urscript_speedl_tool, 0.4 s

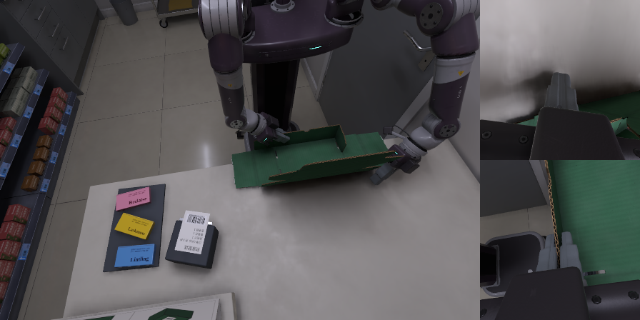R 97 696 483, 71 70 8, 13 -1 -99, 7. L 375 719 318, -52 78 -34, -81 -58 -10, 0. Base. Camera 1605, -8 87 50, 100 9 0

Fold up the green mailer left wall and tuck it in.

speedl(in_tool([0.002, -0.002, 0.001, 0.00, 0.00, 0.00]), a=5) # right
rq_move(255) # right
speedl(in_tool([-0.191, 0.043, -0.023, 0.15, -0.06, 0.03]), a=5) # left
rq_move(254) # left
set_base([0.000, 0.000, 0.000])
